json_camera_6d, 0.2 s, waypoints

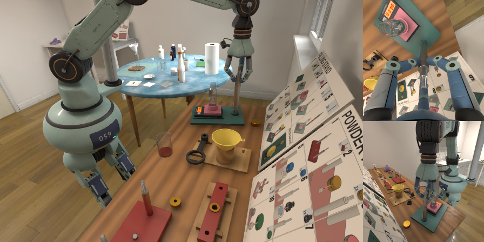R 221 -166 786, 6 85 53, 100 -9 3, 16, tips 0 -15 145, 14 7 145, -14 8 146. Base. Camera 463, -6 -85 -53
{"arm": {"position": [0.221, -0.166, 0.786], "rotation": [-0.075, -0.523, 0.849, 0.995, -0.090, 0.033], "gripper": 0.016, "thumb": [0.000, -0.015, 0.145], "index": [0.014, 0.007, 0.145], "middle": [-0.014, 0.008, 0.146]}, "base": [0.000, 0.000, 0.000]}

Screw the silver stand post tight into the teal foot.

{"arm": {"position": [0.221, -0.166, 0.785], "rotation": [0.388, -0.507, 0.770, 0.920, 0.159, -0.358], "gripper": 0.001, "thumb": [0.000, 0.003, 0.135], "index": [-0.010, -0.005, 0.130], "middle": [0.009, -0.006, 0.129]}, "base": [0.000, 0.000, 0.000]}
